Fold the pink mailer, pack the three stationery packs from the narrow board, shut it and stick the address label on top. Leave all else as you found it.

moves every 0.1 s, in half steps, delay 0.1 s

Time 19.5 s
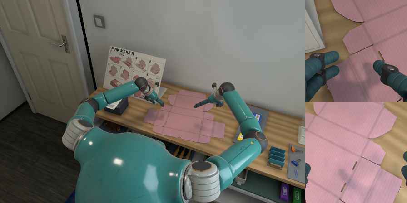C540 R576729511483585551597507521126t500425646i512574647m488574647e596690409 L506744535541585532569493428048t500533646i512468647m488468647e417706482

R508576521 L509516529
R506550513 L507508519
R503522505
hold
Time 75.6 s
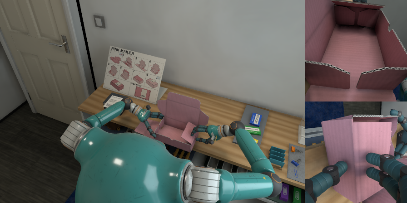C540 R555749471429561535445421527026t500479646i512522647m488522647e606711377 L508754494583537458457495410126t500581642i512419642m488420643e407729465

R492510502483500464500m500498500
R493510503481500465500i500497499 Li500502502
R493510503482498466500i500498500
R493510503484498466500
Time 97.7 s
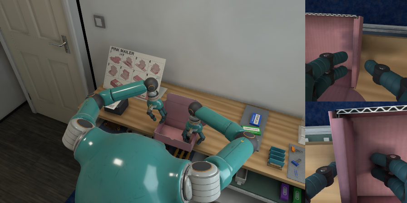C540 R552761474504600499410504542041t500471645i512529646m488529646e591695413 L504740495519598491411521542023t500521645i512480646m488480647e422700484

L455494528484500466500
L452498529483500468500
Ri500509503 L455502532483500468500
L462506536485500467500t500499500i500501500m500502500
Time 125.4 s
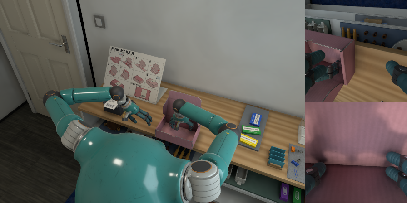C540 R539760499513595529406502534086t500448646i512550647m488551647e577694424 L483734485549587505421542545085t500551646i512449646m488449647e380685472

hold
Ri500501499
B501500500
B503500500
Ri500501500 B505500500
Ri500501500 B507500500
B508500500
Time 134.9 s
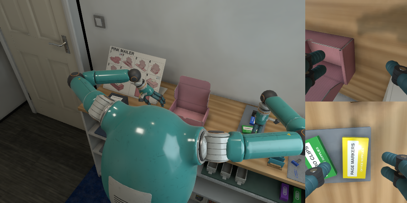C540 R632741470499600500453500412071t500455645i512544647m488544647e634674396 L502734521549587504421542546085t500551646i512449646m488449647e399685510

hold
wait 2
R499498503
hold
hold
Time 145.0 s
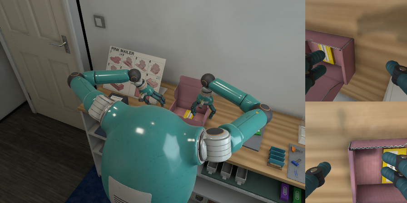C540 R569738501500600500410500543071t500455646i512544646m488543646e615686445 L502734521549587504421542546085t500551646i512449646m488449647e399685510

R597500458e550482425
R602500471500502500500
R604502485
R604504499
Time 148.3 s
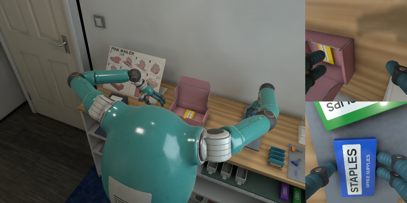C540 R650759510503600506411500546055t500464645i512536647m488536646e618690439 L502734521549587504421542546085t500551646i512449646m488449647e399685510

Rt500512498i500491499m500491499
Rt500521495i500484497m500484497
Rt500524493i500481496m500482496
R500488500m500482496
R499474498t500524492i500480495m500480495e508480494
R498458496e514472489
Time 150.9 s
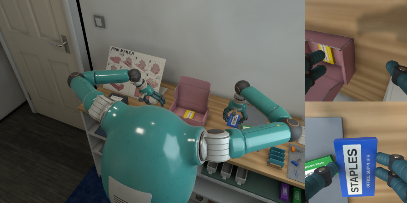C540 R605739490504600506411501545049t500468645i512534646m488534646e631680416 L502734521549587504421542546085t500551646i512449646m488449647e399685510

R393498503
R394498515500498500500
R398498527
R401500539
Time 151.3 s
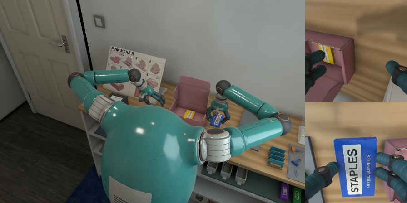C540 R582738492504600506410501544049t500468645i512534646m488534646e626683427 L502734521549587504421542546085t500551646i512449646m488449647e399685510

R405502548
R410502552501498502500e442504577
R417504553
R428506563
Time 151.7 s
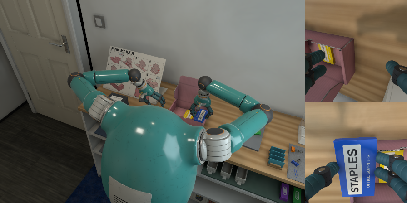C540 R562738502503600506410500543049t500468645i512534646m488534646e615686445 L502734521549587504421542546085t500551646i512449646m488449647e399685510

R440512573
R459516566
R479522552
R495536540
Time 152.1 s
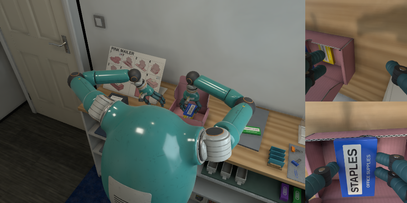C540 R551742516503600506410500543049t500468645i512534646m488534646e601687458 L502734522549587504421542545085t500551646i512449646m488449647e399685510

R501550530502498499500
R502556519
R502552508
R501542502
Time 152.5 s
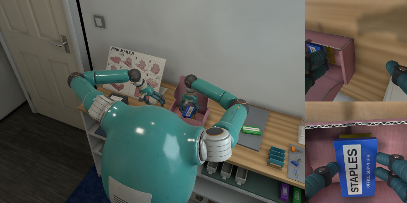C540 R551752522503600506410500543049t500468645i512534646m488534646e596691460 L502734521549587504421542545085t500551646i512449646m488449647e399685510

R503534501t500521494i500482496m500482496
R503520501t500516496i500486497m500486497
Rt500511498i500490499m500490499
Rt500504500i500497500m500497500
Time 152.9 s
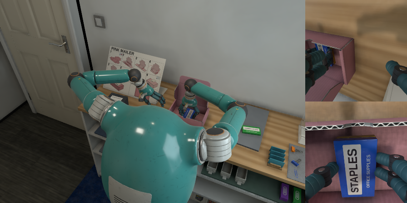C540 R551758522503600506410500543050t500467645i512534646m488534646e595695460 L502734521549587504421542546085t500551646i512449646m488449647e399685510

Rt500499500i500501500m500501500
Rt500498500i500502500m500502500
Rt500498500i500503500m500503500
Rt500498500i500503500m500503500
hold
Rt500498500i500501500m500501500
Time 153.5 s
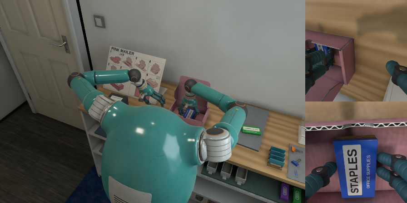C540 R551758522503600506410500543057t500463645i512537647m488537646e595695459 L502734521549587504421542546085t500551646i512449646m488449647e399686510

Rt500495500i500503500m500503500
hold
hold
hold
hold
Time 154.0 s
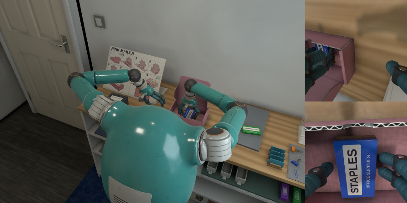C540 R551758522503600506410500543064t500459645i512540647m488540646e595695459 L502734521549587504421542546085t500551646i512449646m488449647e399685510

hold
R502468508493500503500t500499500i500502500m500502500
R505438511489500505500t500497500i500503500m500503500
R505430506491500504500
R503444492t500497500i500503500m500503500
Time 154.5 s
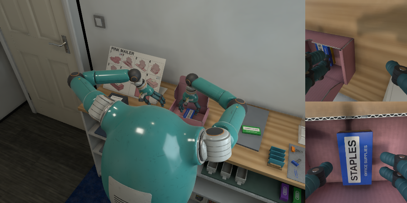C540 R551750523501600502410500543068t500457645i512542647m488542646e594692461 L502734522549587504421542546085t500551646i512449646m488449647e399685510

R502456472498502501500i500502500
R507464454498506501500e535482481
R522476431498514501500e556488464
R541482420500524500500
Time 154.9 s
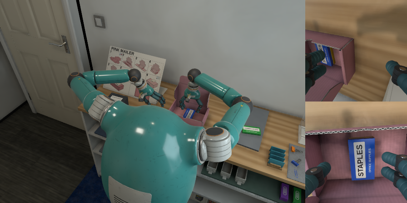C540 R553740516500600500411500546072t500455645i512544647m488544646e598687459 L502734521549587504421542546085t500551646i512449646m488449647e399685510

R559490420498530501500
R573492430498532501500
R579498438497534499500
R583498442497538499500
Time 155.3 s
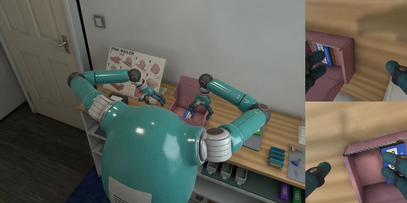C540 R566738500500600501423499564072t500455645i512544647m488544646e614687446 L502734521549587504421542546085t500551646i512449646m488449647e399685510

R582500449500540500500
R578500460500538500500
R576502470498538501500
R576502479497538499500
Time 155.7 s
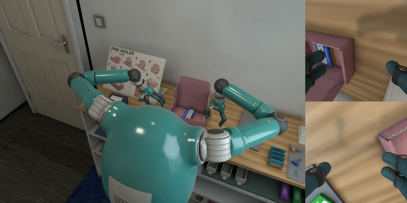C540 R583738490500600501444499583072t500455645i512544647m488544646e625686430 L502734521549587504421542546085t500551646i512449646m488449647e399685510

R578504487499538498500
R580504495500538500500
R581504499500538500500
R581504503500538500500
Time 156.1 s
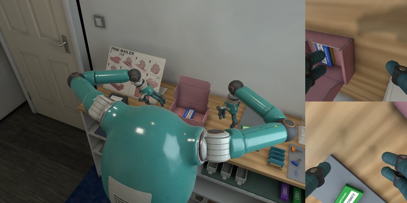C540 R600739487499600500470500595072t500455645i512544647m488544646e629684420 L502734521549587504421542546085t500551646i512449646m488449647e399685510

R579504508499538498500
R579506513499538498500
R579504517501538497500
R576506519502536499500
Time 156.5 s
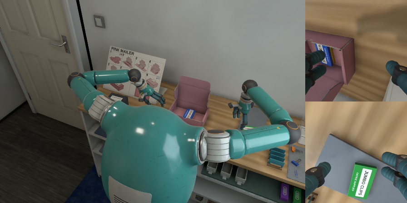C540 R618740489500600499498501600072t500455645i512544647m488544646e631683416 L502734521549587504421542546085t500551646i512449646m488449647e399685510

R567504523502532499500
R553504523499526498500
R531502514499516498500
R511502504
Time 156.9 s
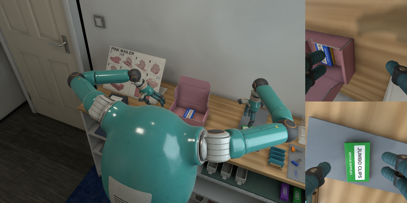C540 R630741493499600500519500598072t500455645i512544647m488544646e630684419 L502734521549587504421542546085t500551646i512449646m488449647e399685510

hold
hold
R513528498t500501500i500499500m500499500e500504496
R527556496i500499500
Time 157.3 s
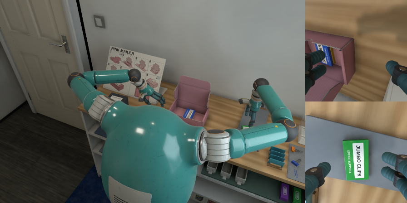C540 R631741494500600500521500598072t500455645i512544647m488544646e629684419 L502734521549587504421542546085t500551646i512449646m488449647e399685510

R528566493t500505500i500497500m500497500
R523560493t500503500i500497500m500497500
R518550496t500506500i500495500m500495500
R510542497t500501500i500499500m500499500
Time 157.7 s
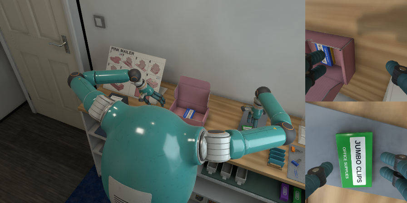C540 R637755492500600499521501598066t500458645i512541647m488541646e629688419 L502734521549587504421542546085t500551646i512449646m488449647e399686510

R504524500t500499500
R502508499t500498500
hold
Rt500503500i500498500m500497500
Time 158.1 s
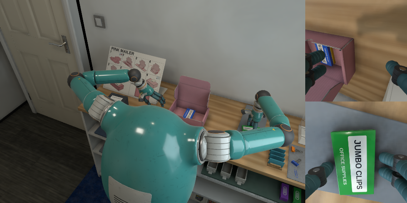C540 R638759492500600500521500598064t500459645i512540646m488540646e628691419 L502734521549587504421542546085t500551646i512449646m488449647e399685510

Rt500506500i500496500m500496500
Rt500513498i500490499m500490499
Rt500520496i500483498m500484498
Rt500500501i500497500m500498500
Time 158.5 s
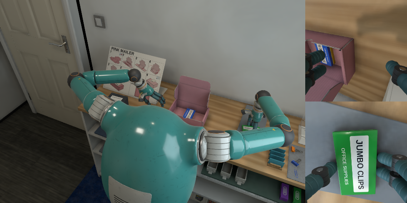C540 R638759492500600500521500598052t500466645i512536646m488535646e628691419 L502734521549587504421542545085t500551646i512449646m488449647e399685510

Rt500501500m500499500
Rt500506499i500497500m500496500
Rt500515497i500491499m500490499
Rt500523494i500484497m500483497
Rt500523493i500483496m500481496
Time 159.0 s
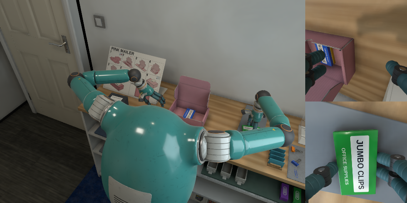C540 R638759492500600500521500598050t500468645i512535646m488535646e628691419 L502734521549587504421542546085t500551646i512449646m488449647e399685510

R500498500t500524493i500481496m500480496
R498486501t500523493
R498472501m500479496
R496458502t500524492i500480496
R494450501
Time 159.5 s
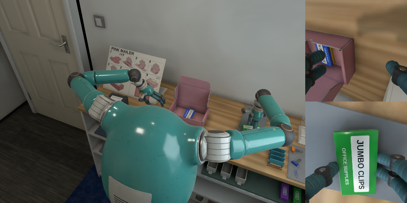C540 R638756492500600500521500598049t500468645i512535646m488534646e629690419 L502734521549587504421542546085t500551646i512449646m488449647e399685510

R492448502
R493454503
R495472503
hold
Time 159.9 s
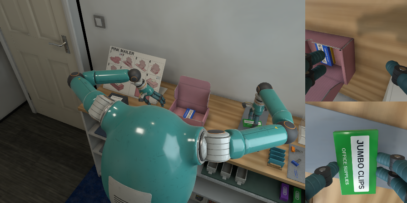C540 R636746493500600500521500598049t500468645i512534646m488534647e629685418 L502734521549587504421542546085t500551646i512449646m488449647e399685510

hold
hold
R488496493500488500500
R473490486500474500500
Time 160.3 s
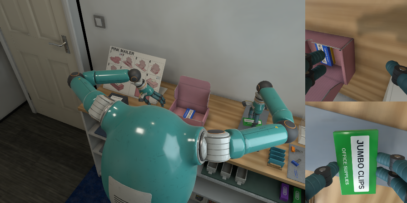C540 R636744493500600500520500598049t500468645i512534646m488534647e630685418 L502734521549587504421542546085t500551646i512449646m488449647e399685510

R464486484500466500500
R455486486501464502500e506486484
R448486485501462502500
R447486486500462500500
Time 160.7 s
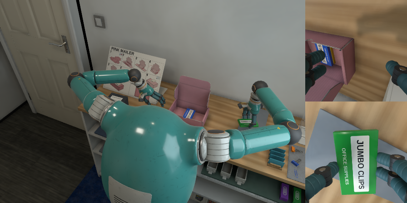C540 R627741489500600500495500600049t500468645i512534646m488534647e631683415 L502734521549587504421542546085t500551646i512449646m488449647e399685510

R439490489498462501500
R434490492498464501500
R421492493498466501500
R409494495501468502500
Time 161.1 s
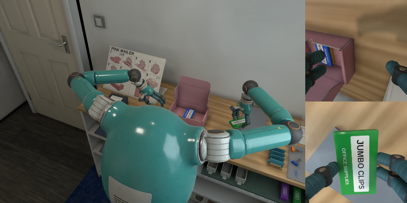C540 R616739487500600500471500596049t500468645i512534646m488534647e631682414 L502734521549587504421542545085t500551646i512449646m488449647e399685510

R399496502501470502500
R393496507500472500500
R394498515498472501500
R396498524498472501500
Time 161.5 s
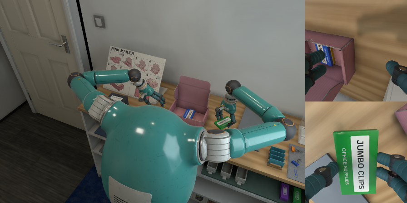C540 R592738488501600500448500585049t500468645i512534646m488534647e629684421 L502734521549587504421542546085t500551646i512449646m488449647e399685510

R402500536500470500500
R407500547501466502500e454504580
R414500552501464502500
R419502557501464502500
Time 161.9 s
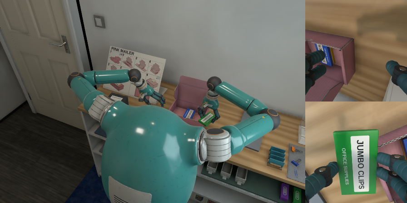C540 R571738496500600500429500570049t500468645i512534646m488534647e620687437 L502734521549587504421542546085t500551646i512449646m488449647e399685510

R426504562500466500500
R432506566500468500500
R444510573501472502500
R460516577503476501500
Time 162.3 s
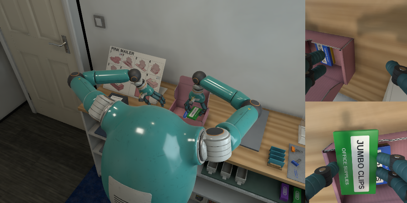C540 R555739510500600499414500551049t500468645i512534646m488534647e607687453 L502734521549587504421542546085t500551646i512449646m488449647e399685510

R479528563502486499500
R493538546
R501546530
R504548518503500501500
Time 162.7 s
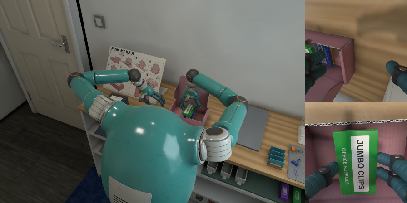C540 R551745521500600499410501543049t500468645i512534646m488534647e595688462 L502734521549587504421542546085t500551646i512449646m488449647e399685510

R503544510
R502538504t500521494i500483497m500482496
R501520502t500516496i500487498m500486497
R500506500t500511498i500491499m500490498
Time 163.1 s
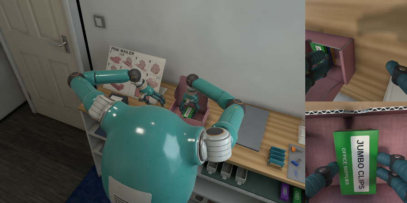C540 R552755524500600500410500543049t500468645i512535646m488534647e592693462 L502734521549587504421542546085t500551646i512449646m488449647e399685510

R500500500t500504500i500497500m500496500
Rt500499500i500501500m500501500
Rt500499500i500501500m500502500
Rt500500499m500500499
Rt500500499i500501500m500501500
Rt500497500i500503500m500503500
Rt500497500i500503500
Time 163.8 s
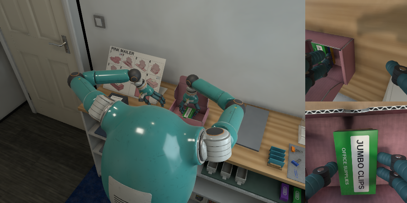C540 R552755524500600500410500543055t500465645i512537647m488537647e592694462 L502734521549587504421542545085t500551646i512449646m488449647e399686510

Rt500497500i500502500m500501500
Rt500498500i500499500
Rt500496500i500502500m500502500
Rt500496500
Ri500502500
hold
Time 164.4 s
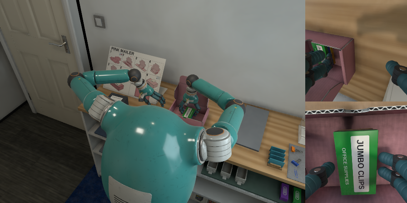C540 R552755524500600500410500543062t500460645i512540647m488540647e592694462 L502734521549587504421542546085t500551646i512449646m488449647e399686510

hold
hold
R499472498t500498500i500502500m500502500
R497444495t500497500
R498434486i500502500m500502500
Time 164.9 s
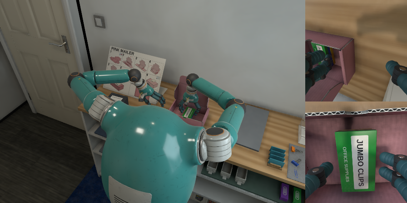C540 R552751524500600500410500543066t500458645i512541647m488541647e593693462 L502734521549587504421542546085t500551646i512449646m488449647e399686510

R499444474i500502500m500502500e521468492
R505460460
R515474448t500498500i500502500m500502500
R534488433501500506500m500502500
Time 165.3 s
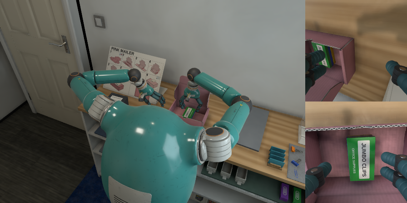C540 R552741519500600501410500543069t500456645i512543647m488543647e598686460 L502734522549587504422542546085t500551646i512449646m488449647e399685510

R553490426503500510500t500497500i500502500m500503500
R572494432505500515500i500502500m500502500
R582496445508500521500t500498500i500503500m500502500
R587498454510500526500i500502500
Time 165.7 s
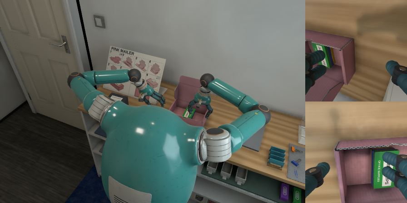C540 R564739503491600505410490543075t500453645i512545647m488545647e614688445 L502734521549587504422542546085t500551646i512449646m488449647e399685510

R586500461512500530500t500498500i500502500m500502500
R570502475513500531500i500502500m500502500
R554504492513500531500t500497500i500503500m500503500
R545508511512500534500i500502500
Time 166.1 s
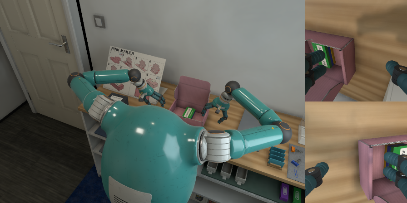C540 R579738496473595513414470541078t500452645i512547647m488547647e627690422 L502734521549587504422542546085t500551646i512449646m488449647e399685510

R548512526510500535500t500497500i500503500m500503500
R552516539510498535500i500502500
R551516551508498536500t500498500i500503500m500503500
R547512562505500529500i500502500m500502500
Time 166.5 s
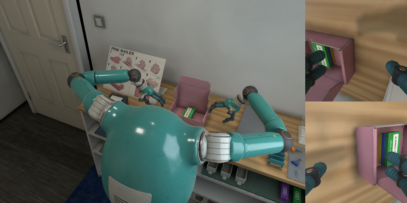C540 R591741503447582521426443536084t500449645i512550647m488550647e628696416 L502734521549587504421542546085t500551646i512449646m488449647e399685510

R543508570503502521500t500498500i500502500m500502500
R536504576502502513500
R530506576498504510500
R521504572497504508500t500499500i500501500m500502500
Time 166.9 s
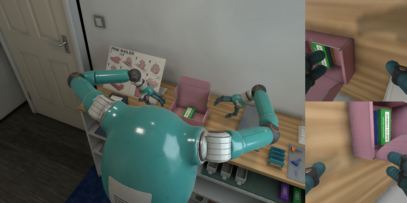C540 R599742518435572522436432535088t500447645i512552647m488552647e621700429 L502734521549587504421542546085t500551646i512449646m488449647e399685510

R510504557495504504500
R490502545494502501500i500501500m500501500
R463504533491500500500
R442506528490500498500
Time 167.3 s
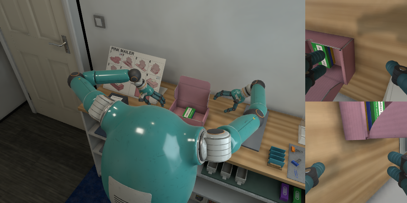C540 R600743528432570521440430539089t500446645i512552647m488553647e609695448 L502734521549587504421542546085t500551646i512449646m488449647e399685510

R433506526489500496500
R444502518489498496500
R469500510
hold
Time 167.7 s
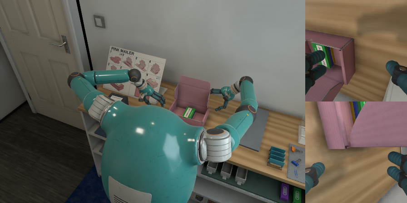C540 R586744533433573514438434544089t500446645i512552647m488553647e603695454 L502734521549587504421542546085t500551646i512449646m488449647e399685510

hold
hold
hold
L531506481512498506500
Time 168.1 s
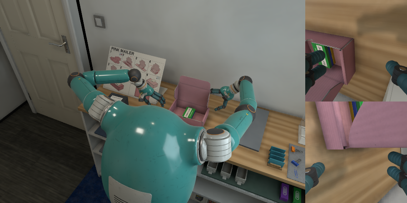C540 R586744533433573514438435544089t500446645i512552647m488553647e602695454 L502734521549587504421542546085t500551646i512449646m488449647e399685510

L563512461524498513500t500499500i500501500m500501500
L584516448532498516500
L587516449532496516500
L584518448532496516500i500501500m500501500
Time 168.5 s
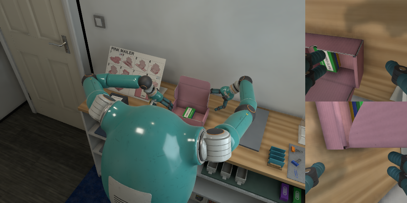C540 R586744533433573514438435544089t500446645i512552647m488553647e602695454 L515737514541589520418527550084t500551646i512450646m488450647e414692517

L584520448534496515500t500501500
L582524449534496515500t500497500i500504500m500503500
R498500501 L581526452531496514500t500498499i500502500m500502500
R486500507 L566528462525498510500t500496500i500504500m500504500e626500481
